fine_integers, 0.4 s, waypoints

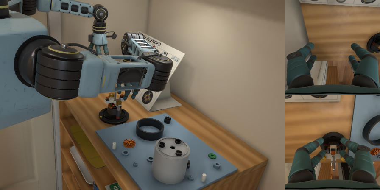R 518 -23 103, -3 3 -100, -33 -94 -2, 41, tips 19 -29 132, 19 28 132, -19 27 132, -19 -27 132. L 584 234 160, 0 0 -100, -31 -95 1, 91, tips 18 53 131, 19 -54 131, -19 -53 131, -19 53 131. Base. Camera -208 -672 577, 71 55 -44, 65 -75 10
51786,-2340,10266,-30736,5248,585,4058,1866,-2926,13237,1857,2751,13189,-1857,2697,13169,-1857,-2652,13174,58426,23426,16010,30976,-4907,-41,9077,1831,5335,13108,1857,-5363,13145,-1857,-5296,13122,-1857,5319,13118,0,0,0

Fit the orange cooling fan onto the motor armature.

51462,-2639,14305,-30733,5254,582,5909,1866,-3767,13150,1857,3794,13122,-1857,3605,13129,-1857,-3593,13125,58436,23434,16003,30992,-4909,-43,9091,1828,5334,13106,1857,-5365,13136,-1857,-5265,13156,-1857,5288,13152,7,1,1
